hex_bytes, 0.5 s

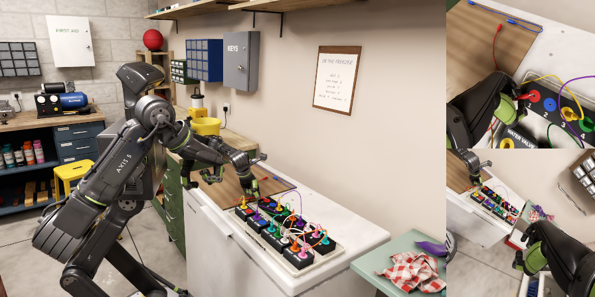R -46 321 604, 0 100 0, 87 0 49, 12, tips 17 28 106, 18 66 108, 7 43 74, -10 40 66, -21 39 60. L 161 645 1102, 34 83 -44, -18 -40 -90, 1, tips 18 -34 105, 19 -56 107, 7 -44 71, -10 -40 63, -21 -39 57. Base. Camera 686, 0 34 94, 100 0 0

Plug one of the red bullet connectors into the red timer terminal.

800800800800800800E1380080080080080080080080080080080080080080080085984975C7FB7A3836FFF8008008008008108008017FF7C58027F67CB7FD80A7D8800800800
